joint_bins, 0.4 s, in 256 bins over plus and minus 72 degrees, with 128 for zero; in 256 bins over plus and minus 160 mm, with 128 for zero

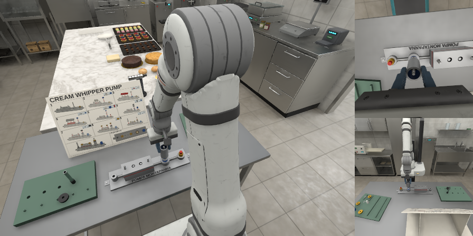R joints -1 15 131 0 34 1, 438 8 119, 0 0 -100, 0 100 0, 34. Torso joints 578. Base. Camera 1 119 715, 68 -27 -68, -37 -93 0

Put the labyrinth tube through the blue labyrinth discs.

128 130 129 128 125 128 59 128 128 128 128
